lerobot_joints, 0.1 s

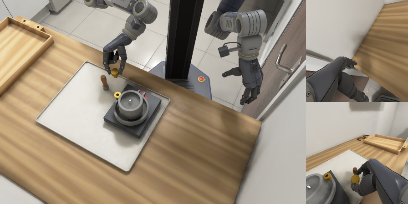R joints 90 38 -120 128 -20 -102 135, 404 -304 92, 64 1 -77, 2 -100 0, 12, tips 15 28 125, 15 66 126, 6 44 68, -10 40 61, -21 39 55. L joints -39 37 31 100 -33 -108 28, 488 121 114, -16 -18 -97, -82 -52 23, 96, tips 15 11 123, 21 -104 125, 4 -104 126, -13 -105 122, -28 -103 103. Torso joints 642. Base. Camera 965 -160 834, -50 0 -87, -1 100 1
{"right_j1.pos": 90.3, "right_j2.pos": 37.9, "right_j3.pos": -119.9, "right_j4.pos": 128.0, "right_j5.pos": -20.4, "right_j6.pos": -101.5, "right_j7.pos": 135.0, "right_grip.pos": 12, "right_thumb_x.pos": 14.9, "right_thumb_y.pos": 28.0, "right_thumb_z.pos": 124.5, "right_index_x.pos": 14.8, "right_index_y.pos": 65.7, "right_index_z.pos": 125.8, "right_middle_x.pos": 6.5, "right_middle_y.pos": 43.7, "right_middle_z.pos": 67.9, "right_ring_x.pos": -9.8, "right_ring_y.pos": 39.9, "right_ring_z.pos": 60.6, "right_little_x.pos": -20.7, "right_little_y.pos": 39.4, "right_little_z.pos": 54.8, "left_j1.pos": -39.4, "left_j2.pos": 36.6, "left_j3.pos": 30.6, "left_j4.pos": 100.5, "left_j5.pos": -33.1, "left_j6.pos": -107.9, "left_j7.pos": 27.5, "left_grip.pos": 100, "left_thumb_x.pos": 15.1, "left_thumb_y.pos": 10.6, "left_thumb_z.pos": 123.2, "left_index_x.pos": 21.3, "left_index_y.pos": -103.9, "left_index_z.pos": 124.8, "left_middle_x.pos": 4.1, "left_middle_y.pos": -104.0, "left_middle_z.pos": 125.7, "left_ring_x.pos": -12.6, "left_ring_y.pos": -104.6, "left_ring_z.pos": 122.0, "left_little_x.pos": -28.2, "left_little_y.pos": -103.1, "left_little_z.pos": 102.9, "t1.pos": 642.1, "forward.pos": 0.0, "left.pos": 0.0, "turn_left.pos": 0.0}

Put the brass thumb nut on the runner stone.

{"right_j1.pos": 82.2, "right_j2.pos": 39.6, "right_j3.pos": -105.5, "right_j4.pos": 130.2, "right_j5.pos": -11.7, "right_j6.pos": -99.4, "right_j7.pos": 124.1, "right_grip.pos": 0, "right_thumb_x.pos": 17.4, "right_thumb_y.pos": 55.3, "right_thumb_z.pos": 114.7, "right_index_x.pos": 19.4, "right_index_y.pos": 38.6, "right_index_z.pos": 115.8, "right_middle_x.pos": 6.5, "right_middle_y.pos": 43.7, "right_middle_z.pos": 64.9, "right_ring_x.pos": -9.8, "right_ring_y.pos": 40.9, "right_ring_z.pos": 57.6, "right_little_x.pos": -20.7, "right_little_y.pos": 39.4, "right_little_z.pos": 52.8, "left_j1.pos": -39.4, "left_j2.pos": 36.5, "left_j3.pos": 30.6, "left_j4.pos": 100.4, "left_j5.pos": -33.1, "left_j6.pos": -107.8, "left_j7.pos": 27.5, "left_grip.pos": 100, "left_thumb_x.pos": 15.0, "left_thumb_y.pos": 10.0, "left_thumb_z.pos": 124.1, "left_index_x.pos": 21.3, "left_index_y.pos": -103.8, "left_index_z.pos": 125.2, "left_middle_x.pos": 4.1, "left_middle_y.pos": -103.8, "left_middle_z.pos": 125.7, "left_ring_x.pos": -12.7, "left_ring_y.pos": -104.4, "left_ring_z.pos": 122.0, "left_little_x.pos": -28.2, "left_little_y.pos": -103.4, "left_little_z.pos": 103.2, "t1.pos": 642.3, "forward.pos": 0.0, "left.pos": 0.0, "turn_left.pos": 0.0}
